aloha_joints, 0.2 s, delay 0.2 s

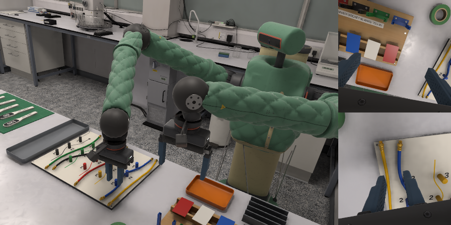R joints -53 141 39 87 120 -69 27, 877 -368 63, 1 0 -100, 4 -100 0, 30. L joints 106 7 -90 65 103 -98 59, 888 -139 215, 0 0 -100, 0 -100 0, 110. Torso joints 463. Camera 1435 52 653, -82 -37 -44, -44 89 8
[1.849, 0.117, -1.568, 1.130, 1.800, -1.713, 1.031, 1.00, -0.927, 2.455, 0.686, 1.517, 2.102, -1.198, 0.467, 0.27, 0.463]

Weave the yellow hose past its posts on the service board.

[1.849, 0.116, -1.568, 1.128, 1.799, -1.713, 1.031, 1.00, -0.926, 2.467, 0.700, 1.529, 2.104, -1.200, 0.444, 0.27, 0.463]
